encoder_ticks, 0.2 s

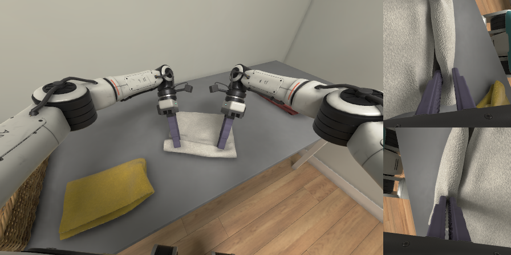R joints 88 6 -105 37 -52 104 -59, 478 -72 812, -56 17 -81, 83 6 -56, 6. L joints 85 12 -99 41 -54 104 -51, 472 95 809, -59 -25 -77, -78 -5 62, 21. Torso joints 265. Base. Head 6 46. Camera 150 8 1235, 69 7 -72, 10 -100 0
3051,2111,848,2473,1458,3226,1378,6,3017,2183,920,2517,1432,3236,1463,21,265,0,0,2048,2112,2569

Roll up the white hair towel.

3051,2111,848,2473,1457,3226,1378,7,3007,2195,924,2543,1444,3242,1482,11,264,0,0,2048,2112,2569
